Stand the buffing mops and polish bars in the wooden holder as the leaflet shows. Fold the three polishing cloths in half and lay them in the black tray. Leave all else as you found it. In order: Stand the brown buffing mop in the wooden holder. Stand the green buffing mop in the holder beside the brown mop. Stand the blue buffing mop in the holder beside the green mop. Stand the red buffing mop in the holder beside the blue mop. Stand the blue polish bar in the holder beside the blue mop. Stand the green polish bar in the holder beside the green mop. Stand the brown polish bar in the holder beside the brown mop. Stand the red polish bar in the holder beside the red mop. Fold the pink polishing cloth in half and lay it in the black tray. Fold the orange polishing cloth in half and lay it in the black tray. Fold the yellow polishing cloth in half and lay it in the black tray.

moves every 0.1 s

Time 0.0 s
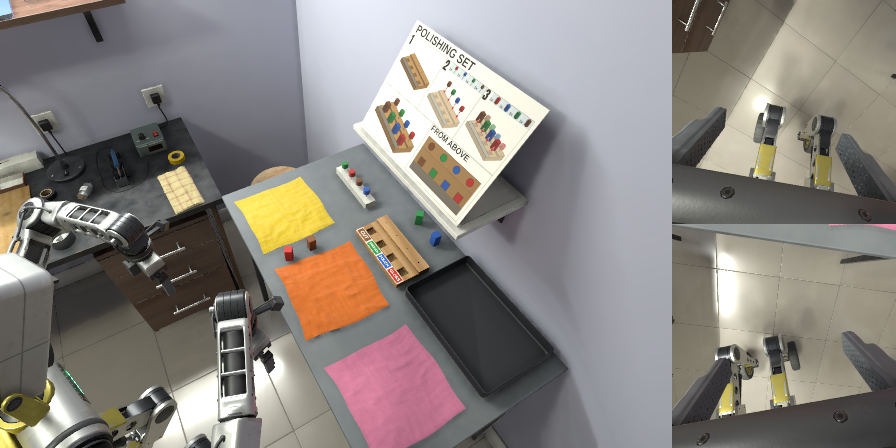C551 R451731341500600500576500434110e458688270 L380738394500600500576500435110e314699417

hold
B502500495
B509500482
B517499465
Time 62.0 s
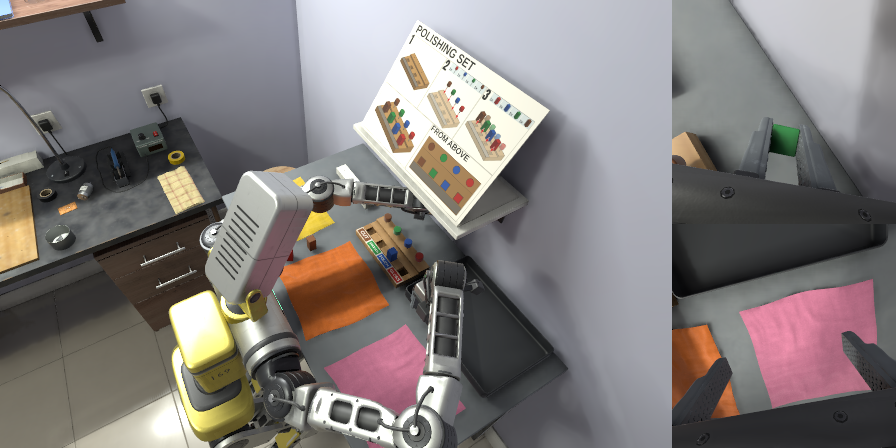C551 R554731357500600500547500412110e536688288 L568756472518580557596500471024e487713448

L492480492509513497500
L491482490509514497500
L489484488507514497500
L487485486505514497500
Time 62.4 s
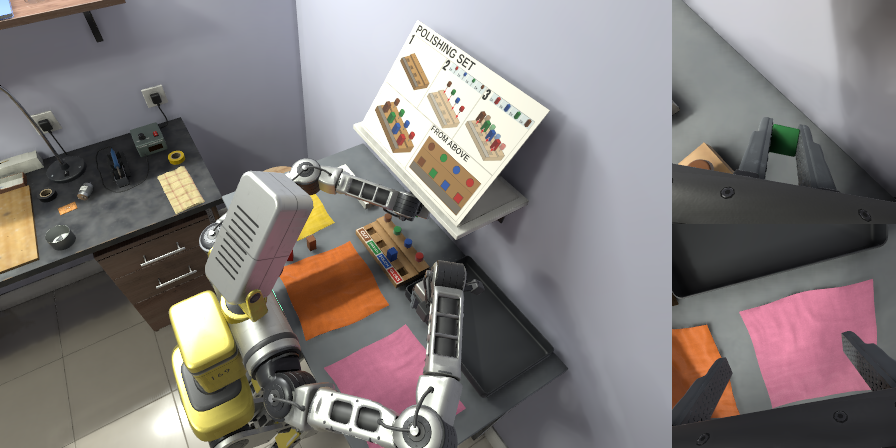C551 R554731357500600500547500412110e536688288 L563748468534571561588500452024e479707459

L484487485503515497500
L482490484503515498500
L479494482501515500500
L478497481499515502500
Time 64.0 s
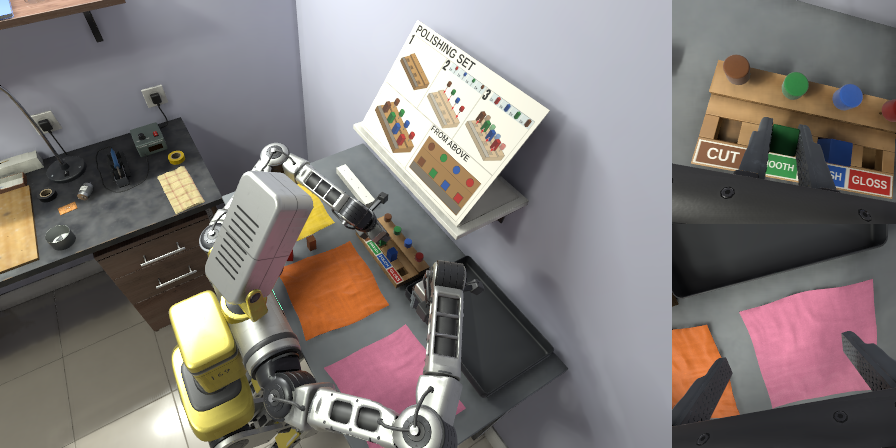C551 R554731357500600500547500412110e536688288 L537760447548584527548500412024e455709478

hold
L500502499
L499503499
L499504499
L500505500
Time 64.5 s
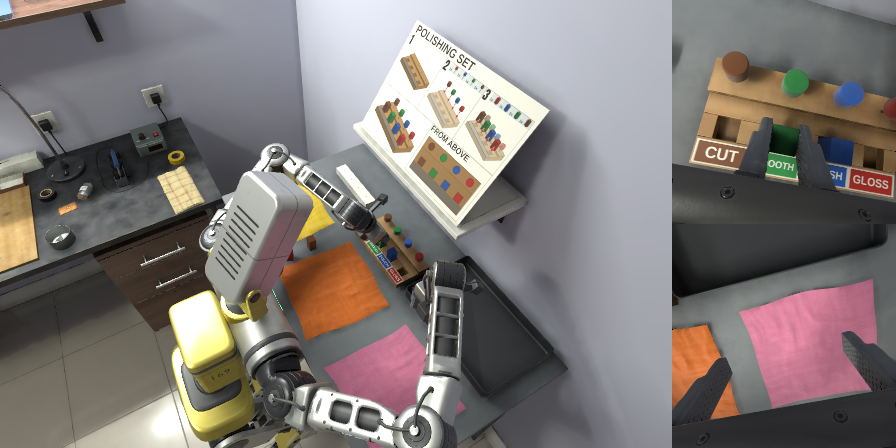C551 R554731357500600500547500412110e536688288 L537761447548584527548500412024e455709478

L500506500
L500507500
L500506500
L500505500
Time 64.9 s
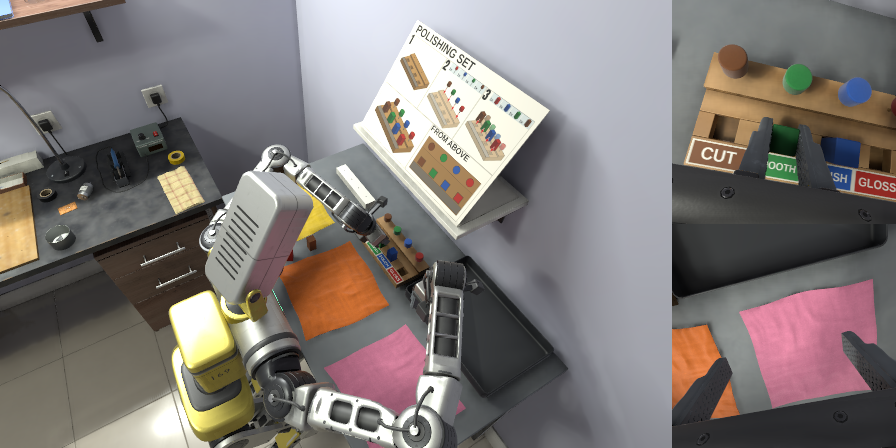C551 R554731357500600500547500412110e536688288 L537764447548584527548500412024e456711478

hold
L500501500500500500497
hold
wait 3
L500500500500500500516
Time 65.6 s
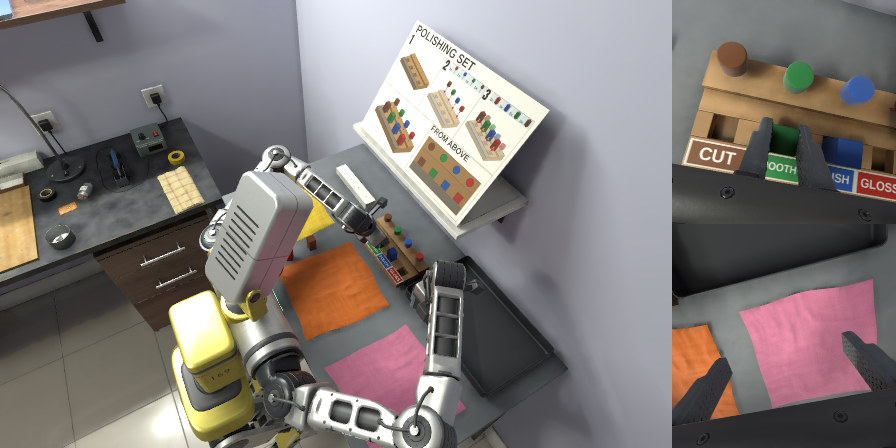C551 R554731357500600500547500412110e536688288 L537765447548584527548500412024e456711478

hold
hold
hold
L498497499
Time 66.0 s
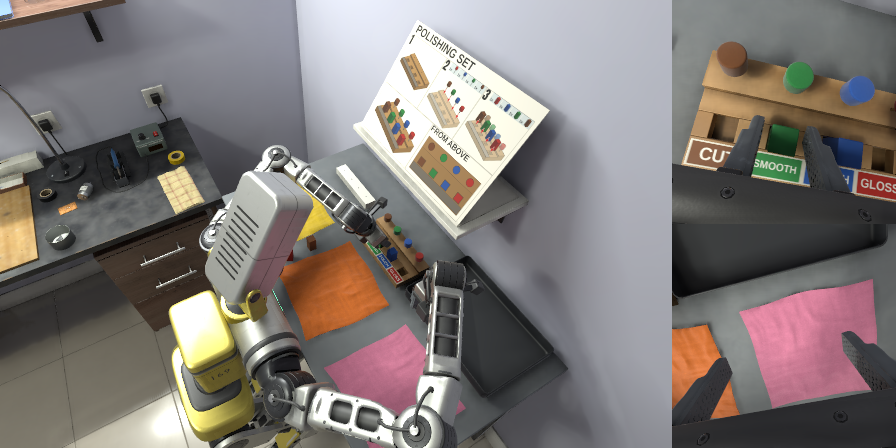C551 R554731357500600500547500412110e536688288 L537765447548584527548500412040e456711478

L495492497
L493487496
L492485495
L492485495
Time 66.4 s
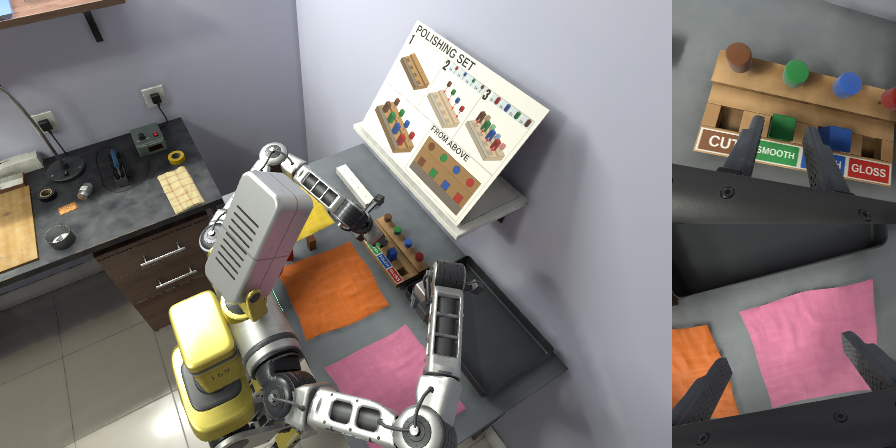C551 R554731357500600500547500412110e536688288 L534760445548583527548500412040e454709479

L492487496
L494491498
L497496499
hold
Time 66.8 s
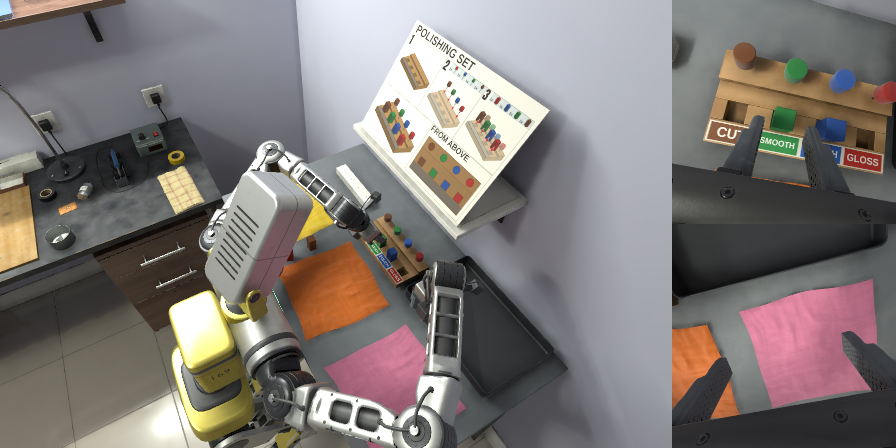C551 R554731357500600500547500412110e536688288 L532756444548583527548500412040e453707479

hold
L491498501499500502500
L481496503497500505500e486495505
L475495504496501507500e482495506
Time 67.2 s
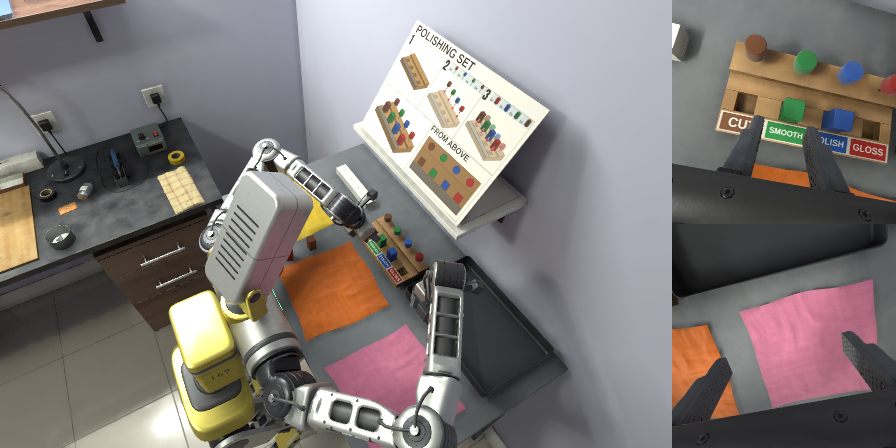C551 R554731357500600500547500412110e536688288 L527755445544586524548500412040e450706480

L471497504496501508503e479497507
L468497504496501508500
L466497504495501509500
L464498503495500510500
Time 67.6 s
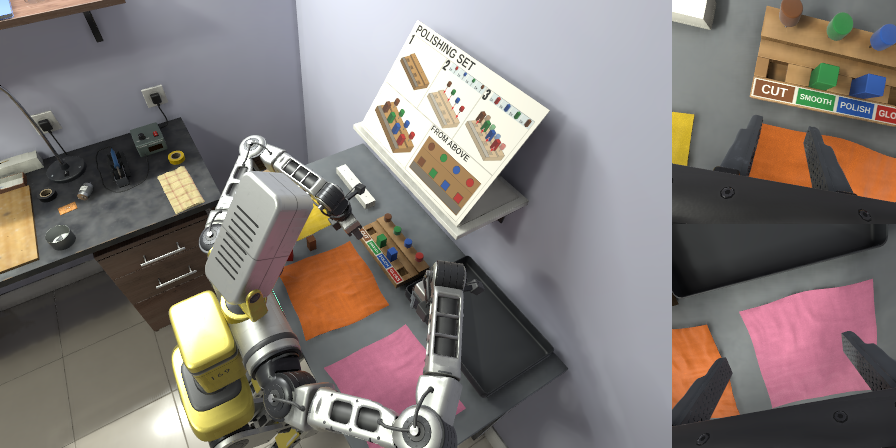C551 R554731357500600500547500412110e536688288 L514754446535592518547500412043e440705483

L462500502495500510500
L459501501495501510500
L456502500494501510503
L455504499494500511500
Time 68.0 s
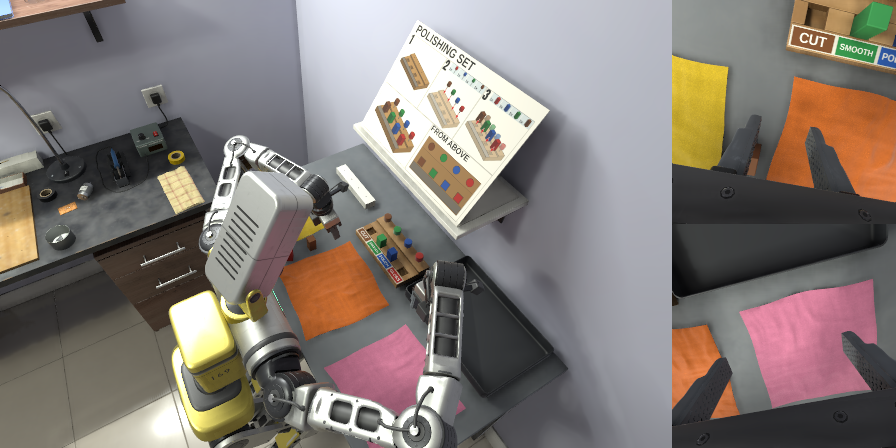C551 R554731357500600500547500412110e536688288 L494754447519598509546499411046e428708486

L457506498495500511500e473504502
L466508498496500509500
L475511499497500506500
L485519499498500504500
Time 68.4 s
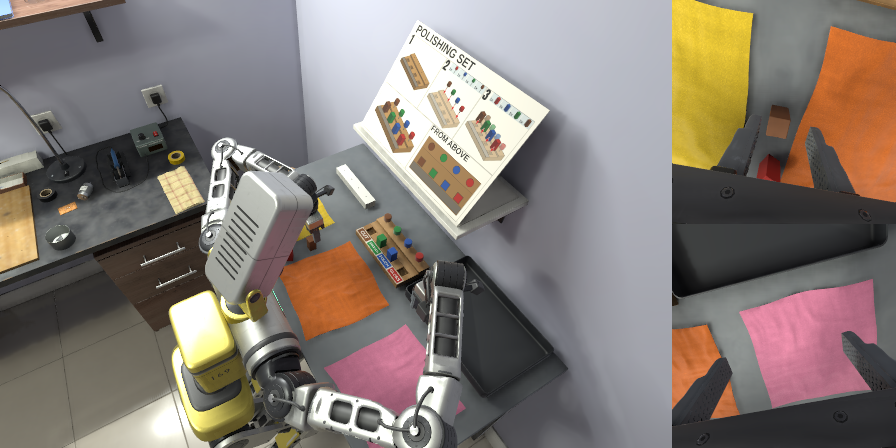C551 R554731357500600500547500412110e536688288 L480758446508600504546500411046e418710486

L493526500499500503500
L498526501
L500521501
L500512500
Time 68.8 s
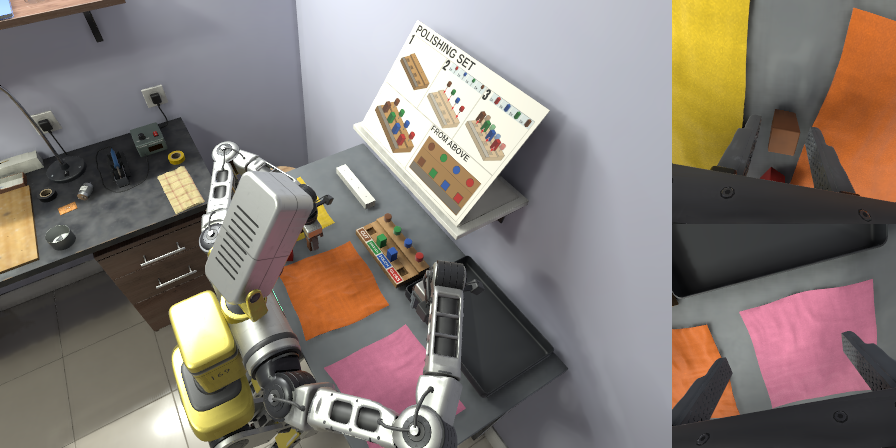C551 R554731357500600500547500412110e536688288 L479768447506600503546500411046e417714487

hold
hold
hold
L501500500500500500497
hold
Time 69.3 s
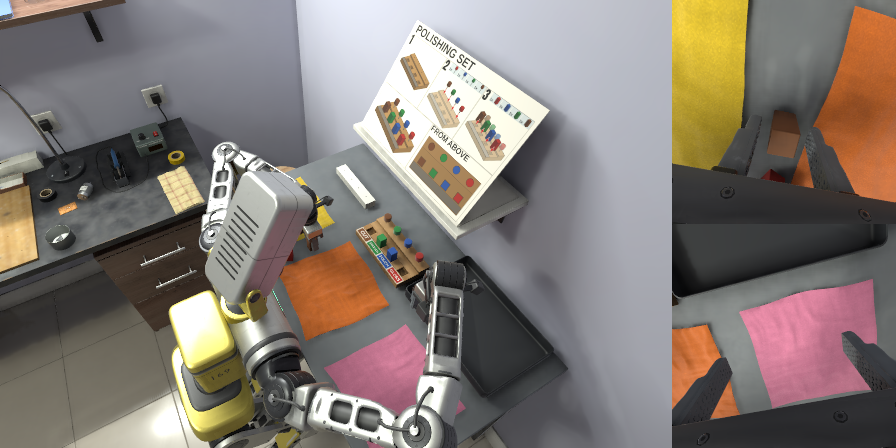C551 R554731357500600500547500412110e536688288 L479769446506600503546500411043e417715487

L500500500500500500497
hold
L500500500500500500497
hold
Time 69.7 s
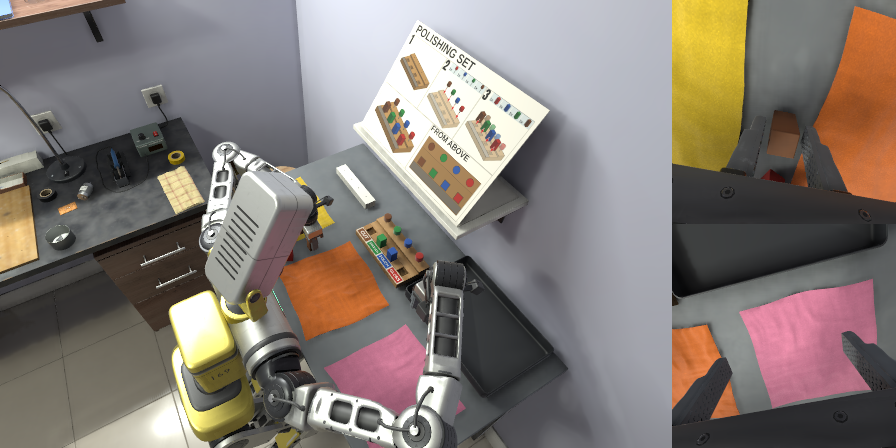C551 R554731357500600500547500412110e536688288 L479769446506600503546500411037e418715487

L500500500500500500497
hold
L500500500500500500497
hold
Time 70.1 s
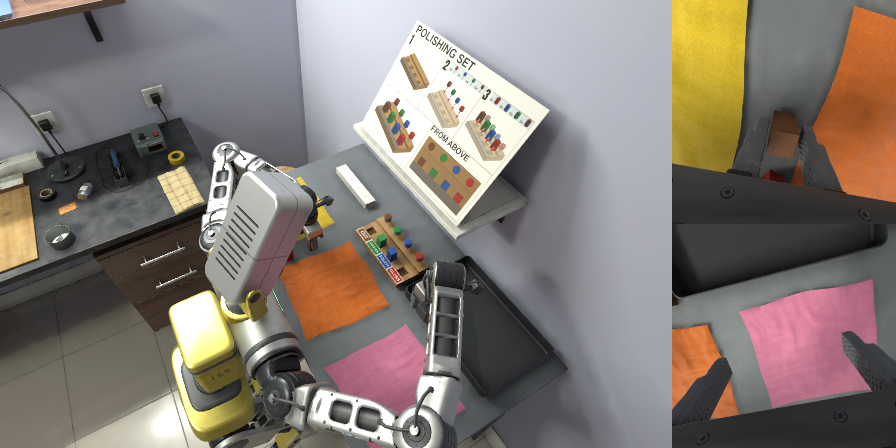C551 R554731357500600500547500412110e536688288 L479769446506600503546500411031e418715487

L500500500500500500497
hold
L500500500500500500497
hold
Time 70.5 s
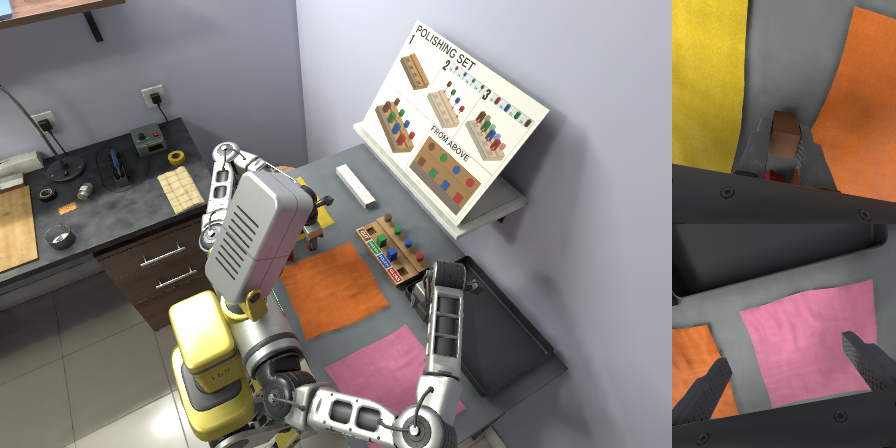C551 R554731357500600500547500412110e536688288 L479769446506600503546500411025e418715487

L500500500500500500497
hold
L500500500500500500497
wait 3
L501491501
L503483501
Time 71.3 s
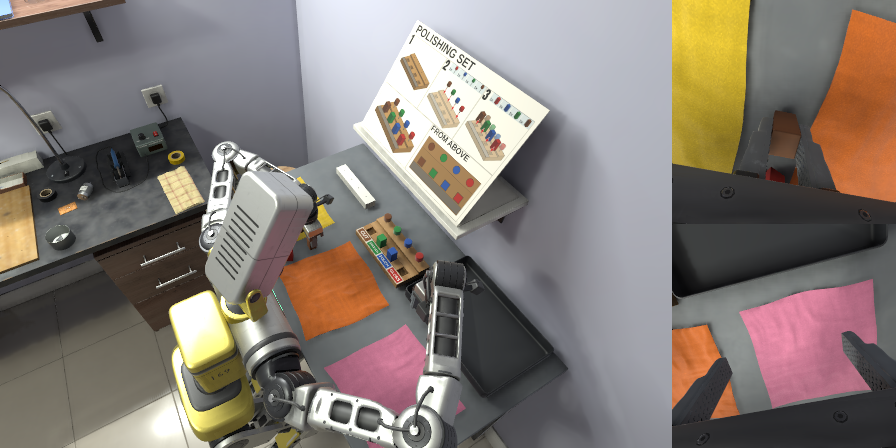C551 R554731357500600500547500412110e536688288 L479767447506600503546500411024e418714487

L508482502
L515486504
L525489506e520490499
L531491506e525488498
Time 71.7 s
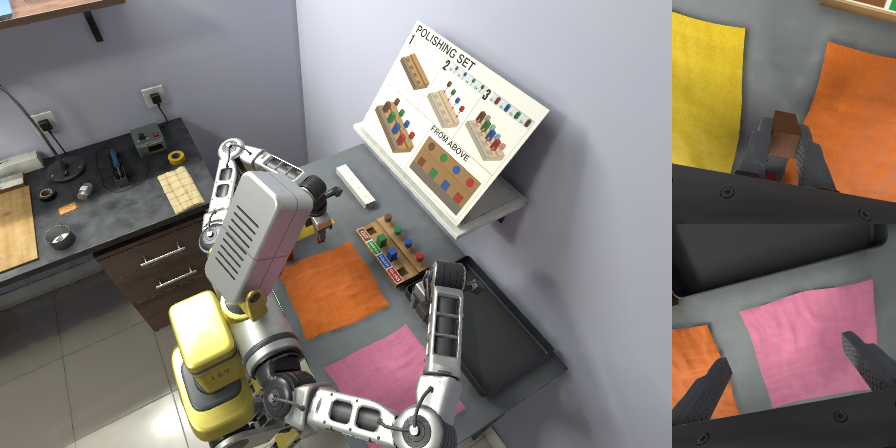C551 R554731357500600500547500412110e536688288 L488760449506600503546500411023e423711486

L533495507
L533498507
L534499507500499500500
L535499506500498499500
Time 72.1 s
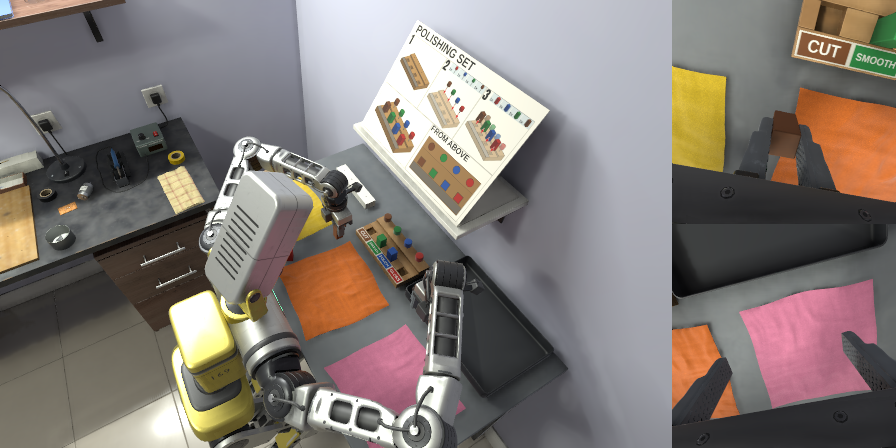C551 R554731357500600500547500412110e536688288 L503759452505600503547500412023e435708485

L534500507500498499500
L533500508
L532500509
L531500509
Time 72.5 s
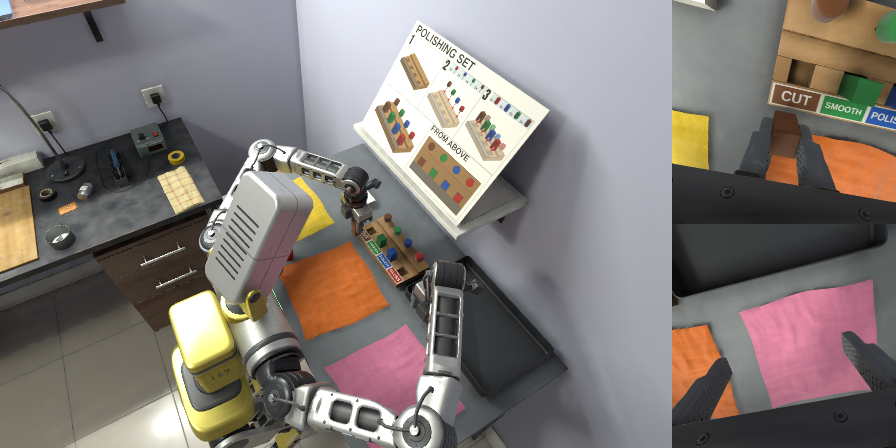C551 R554731357500600500547500412110e536688288 L517759455506600503548500412023e446708482

L528501510
L524503510
L519506508
L514507506e511500495
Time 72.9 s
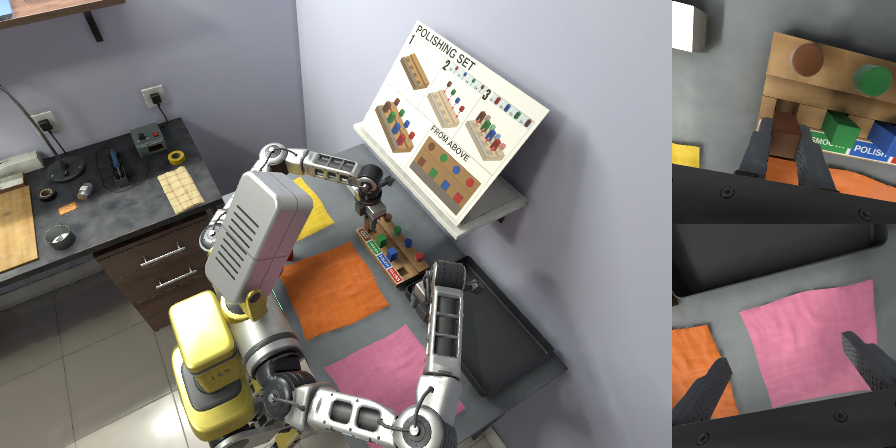C551 R554731357500600500547500412110e536688288 L527761459506600503548500412023e454709479

L508505504
hold
hold
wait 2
L500502499
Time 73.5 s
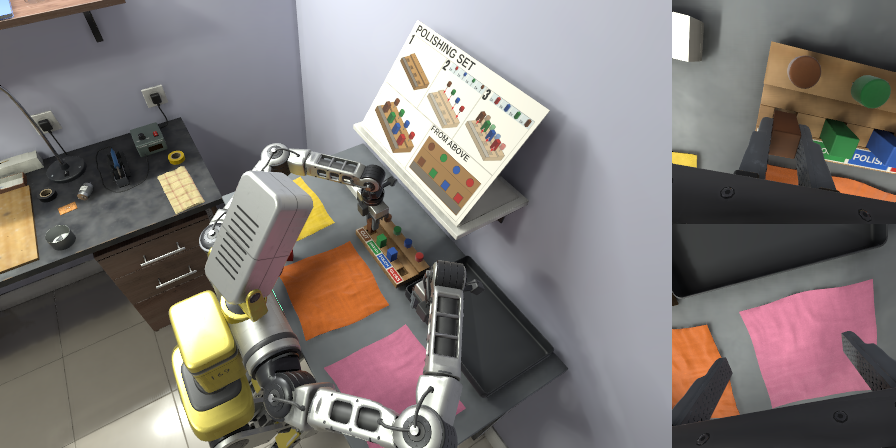C551 R554731357500600500547500412110e536688288 L528762459506600503548500412023e456709478

L500504499
L500505499
L500505500
L500505500
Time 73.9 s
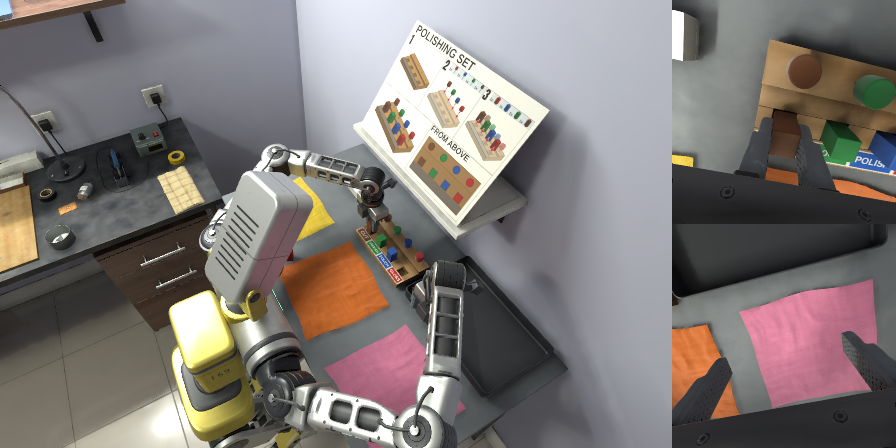C551 R554731357500600500547500412110e536688288 L528764459506600503548500412023e456710478

L500506500
L500506500
L500505500
hold
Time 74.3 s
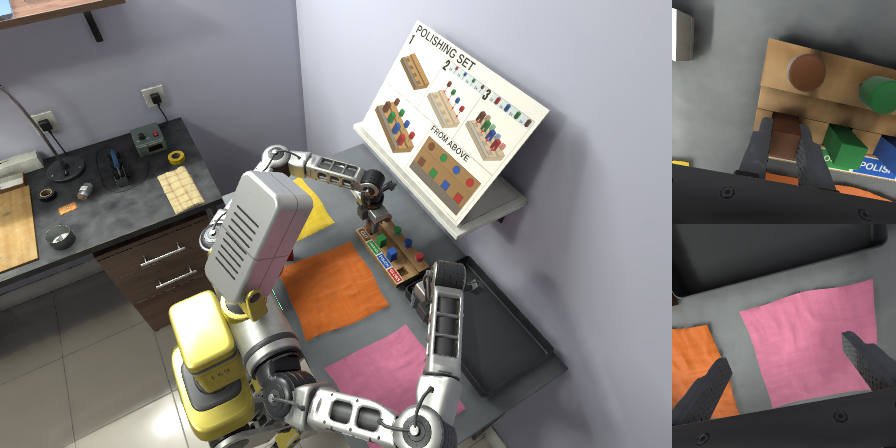C551 R554731357500600500547500412110e536688288 L528766459506600503548500412023e456711478

L500501500
hold
hold
L500500500500499500517
hold
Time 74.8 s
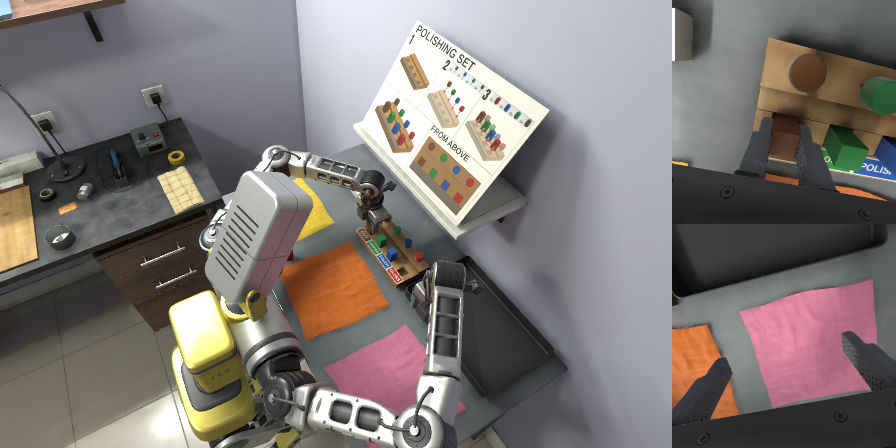C551 R554731357500600500547500412110e536688288 L528767459506600503548500413025e456711478

hold
hold
L499499500
L494496497
L488493494
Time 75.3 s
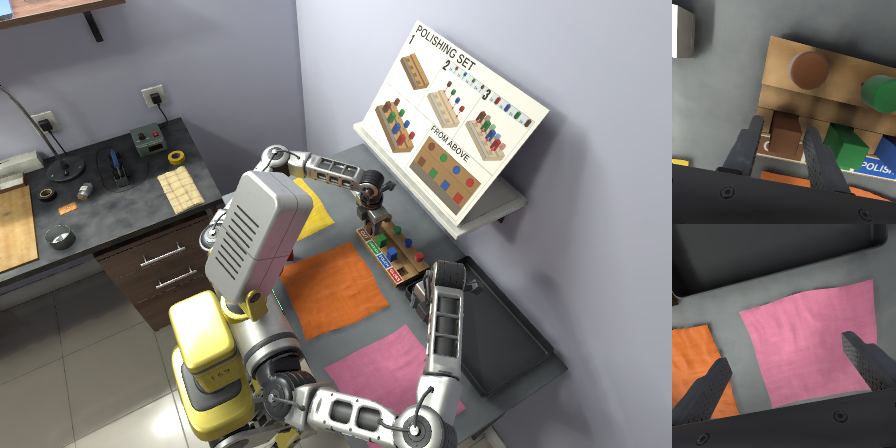C551 R554731357500600500547500412110e536688288 L527766459506600503549500413040e455711479

L484490491
L483488491
L485489491
L487492493
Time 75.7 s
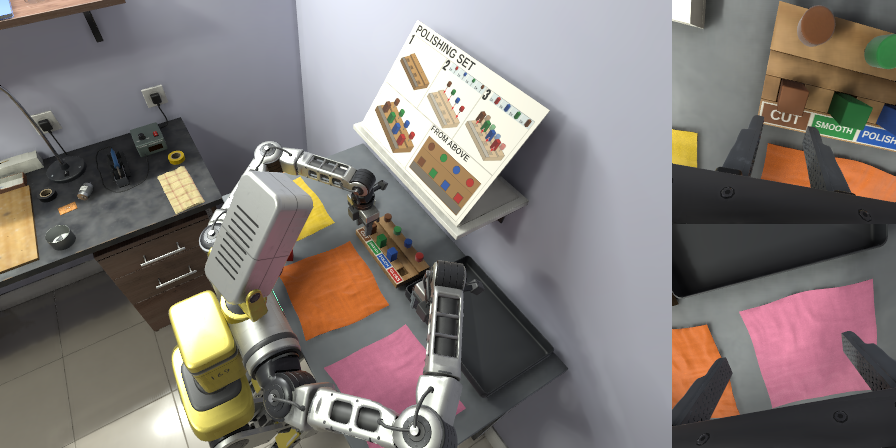C551 R554731357500600500547500412110e536688288 L520762455506600503549500413040e450709481

L492495496
hold
hold
hold
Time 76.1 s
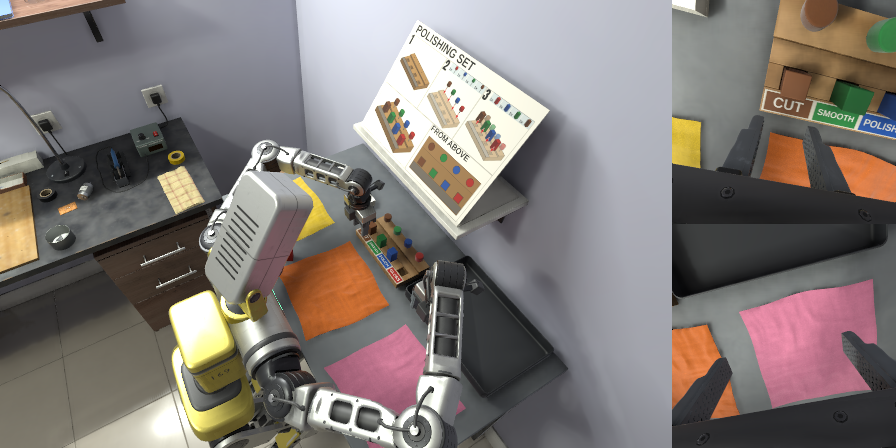C551 R554731357500600500547500412110e536688288 L518760454506600503549500413040e449708481

L492498497499503502500
L484496495498505503500
L479495494498505504500
L477495493498506505500
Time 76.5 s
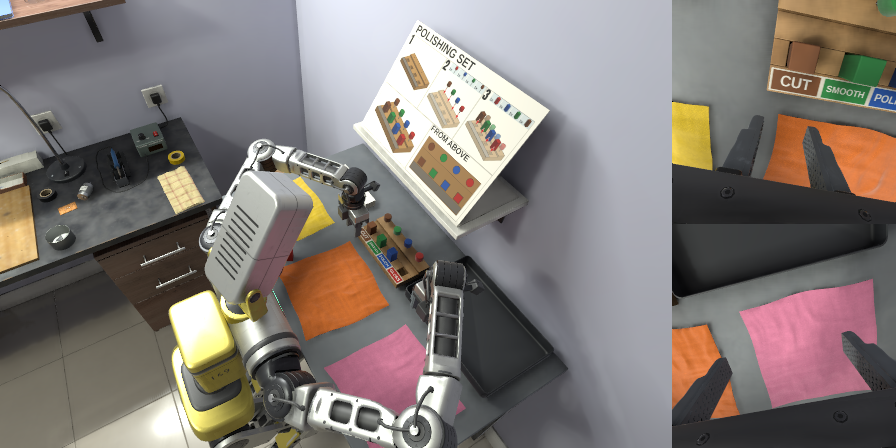C551 R554731357500600500547500412110e536688288 L511759452502600501543500410040e446708482

L475495492498507505500e488496503
L473495491498507505500e487496503
L470496491498508506500e486497503
L469497491498508506503e486499503
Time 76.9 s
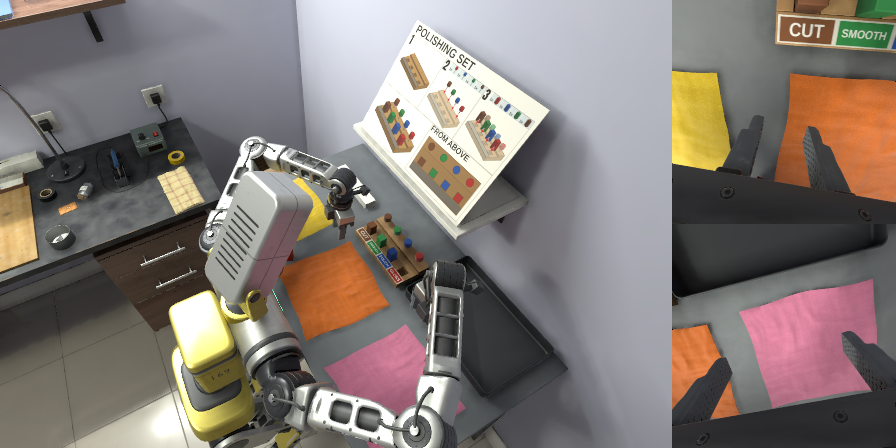C551 R554731357500600500547500412110e536688288 L499757448494600498532500405041e440707483

L469497490498508505500
L468498489498509505500
L466499488499510506500
L464500487499510506503
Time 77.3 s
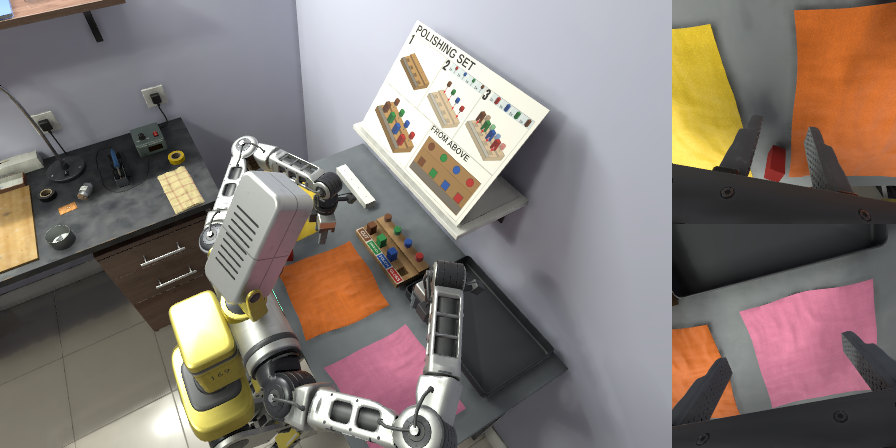C551 R554731357500600500547500412110e536688288 L486756444487599497520500402043e434708485

L463500487499510506500
L464501488499510506500
L467502489499509506500
L471503490500508504500e490500501
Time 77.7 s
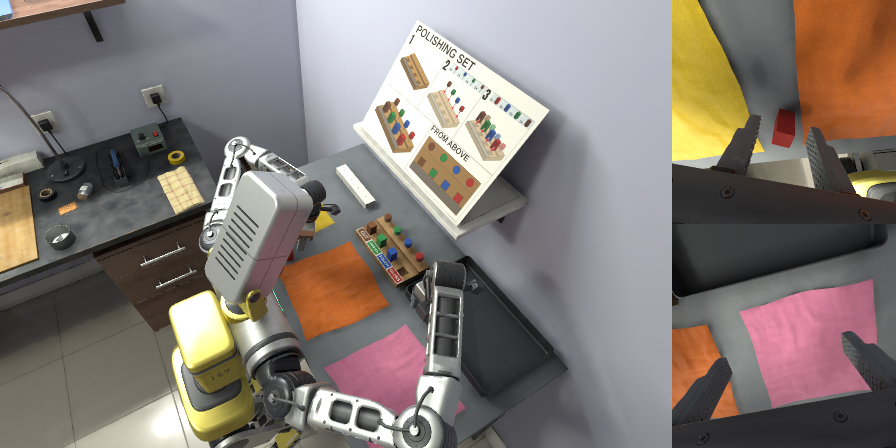C551 R554731357500600500547500412110e536688288 L469757438477597499504500400046e428709486

L478505493500506503500e491499501
L484509496500504502500
L489517498499503501500
L492523499
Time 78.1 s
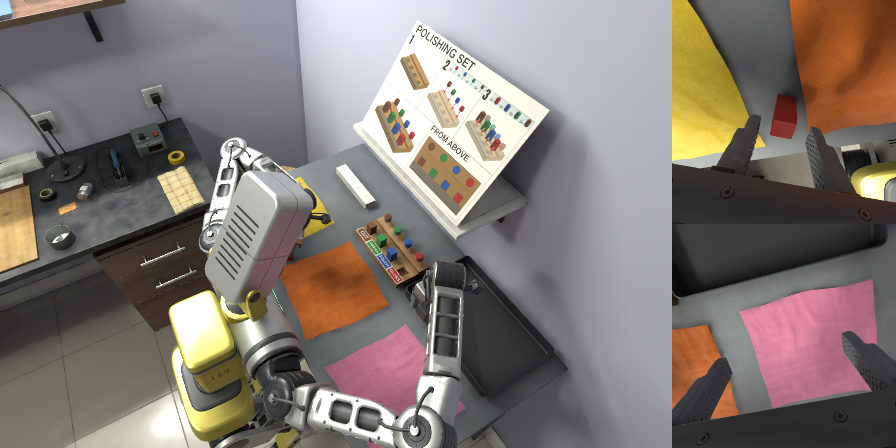C551 R554731357500600500547500412110e536688288 L463761436476597500498500400046e425710486

L494522500
L495518500
L497510500
hold
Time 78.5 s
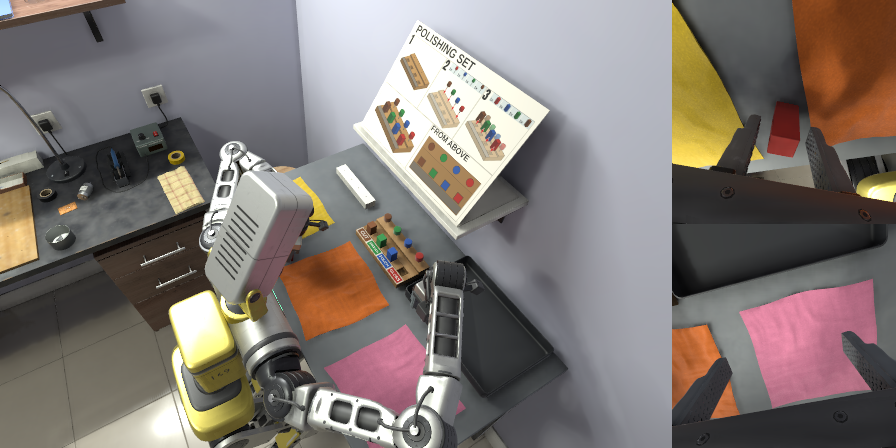C551 R554731357500600500547500412110e536688288 L461768436475597500498500400046e423714487

hold
L501500500500500500497
hold
L500500500
L500500500500500500497
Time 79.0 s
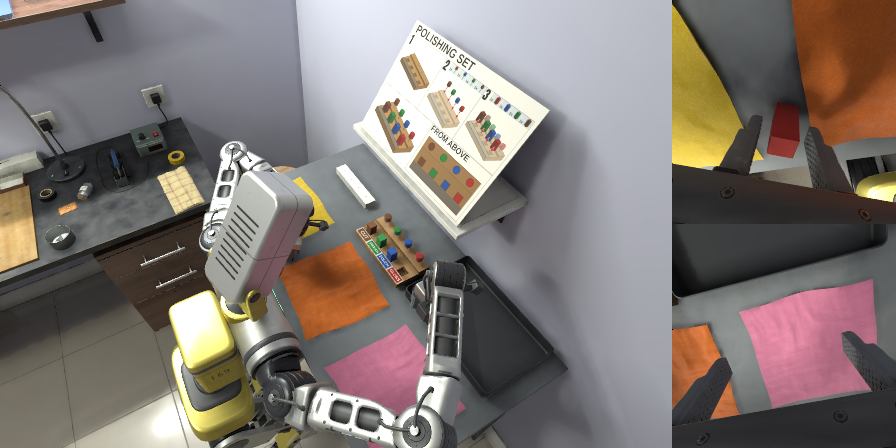C551 R554731357500600500547500412110e536688288 L461769436475597500498500400043e423714487

hold
L500500500500500500497
hold
L500500500500500500497
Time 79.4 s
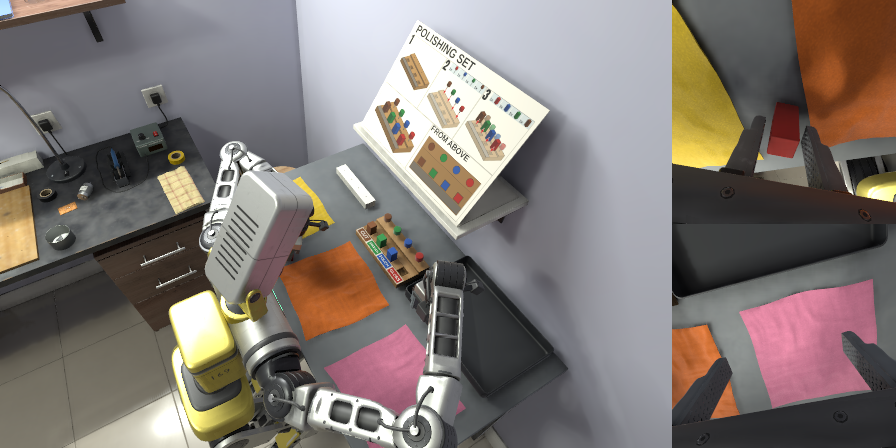C551 R554731357500600500547500412110e536688288 L461769436475597500498500400034e423714487

hold
L500500500500500500497
hold
L500500500500500500497
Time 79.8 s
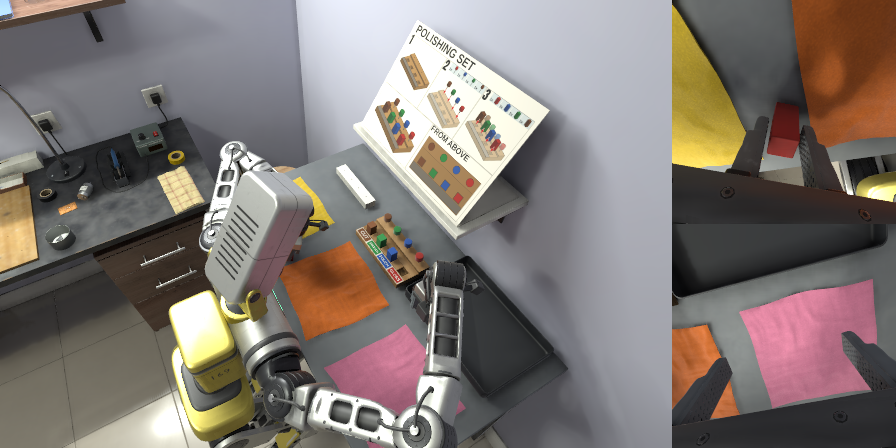C551 R554731357500600500547500412110e536688288 L461769436475597500498500400028e423714487

hold
L500500500500500500497
hold
L500500500500500500497
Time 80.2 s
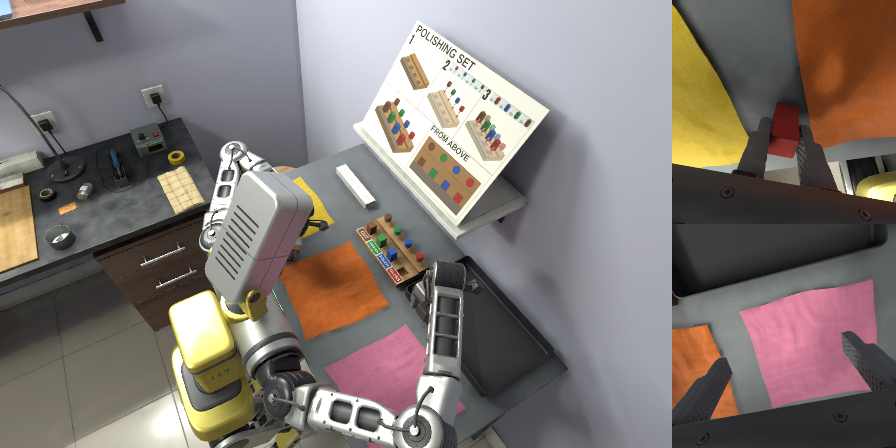C551 R554731357500600500547500412110e536688288 L461769436475597500498500400024e423714487

hold
L500500500500500500497
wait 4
L502491501
L505483500
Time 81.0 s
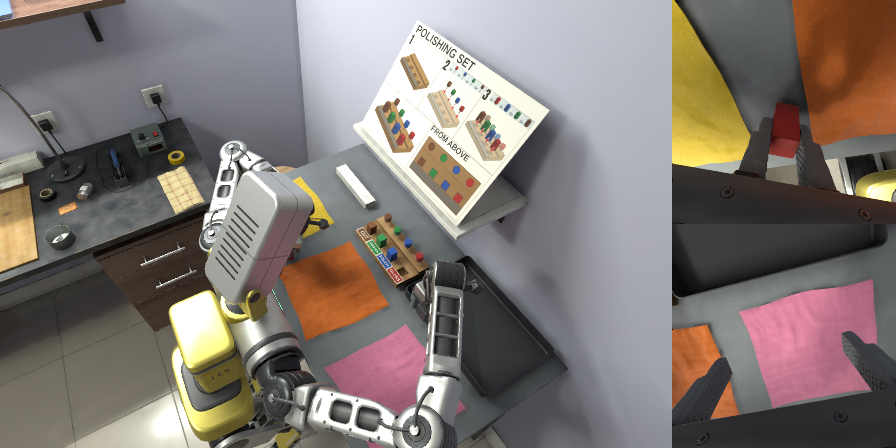C551 R554731357500600500547500412110e536688288 L462766436476597500498500400024e423714487

L512483498500499499500
L519487496500497499500
L527490494500495498500e523487496
L533493491500493498500e530489494
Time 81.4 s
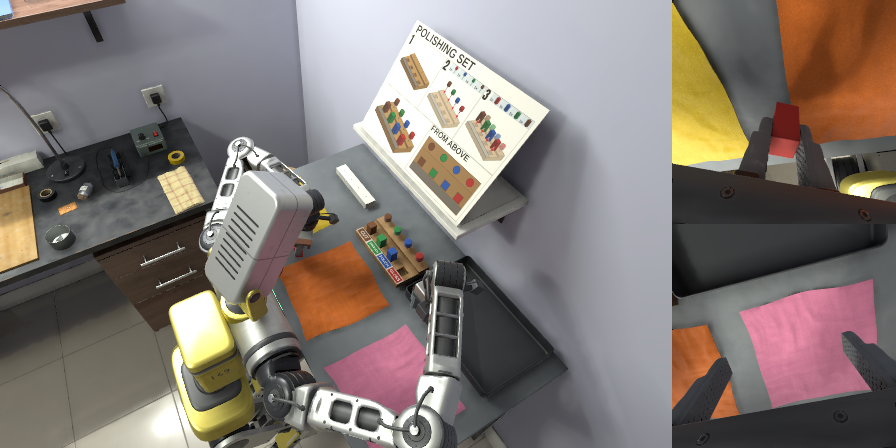C551 R554731357500600500547500412110e536688288 L471761434478597499503500400024e430709486

L536496490501492498500e533492493
L536498489500492499500e533495492
L537499488500492499500e533495490
L537500486500491499500e533495488
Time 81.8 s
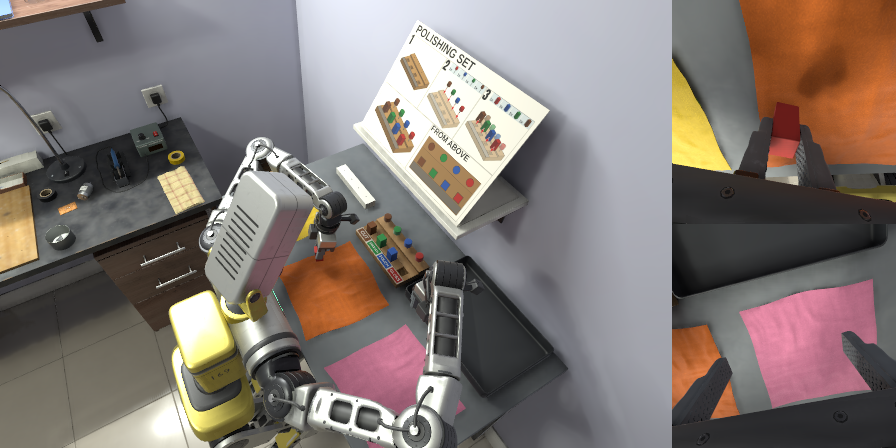C551 R554731357500600500547500412110e536688288 L487760429479598497516500401024e445706482

L538500484500491499500
L539500484500491500500
L540500484500490500500
L539500484500490499500
